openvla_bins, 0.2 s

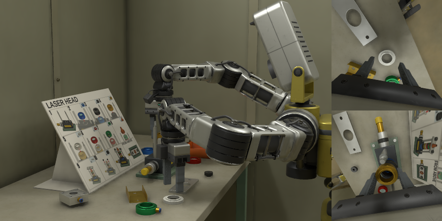R -9 84 1609, 0 99 14, -94 -5 34, 55. L 21 202 1321, 0 99 15, 42 13 -90, 68. Base. Camera 441, 0 -99 -14

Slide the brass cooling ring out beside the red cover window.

147 129 121 128 128 128 105 130 124 136 126 122 127 157 128 128 128
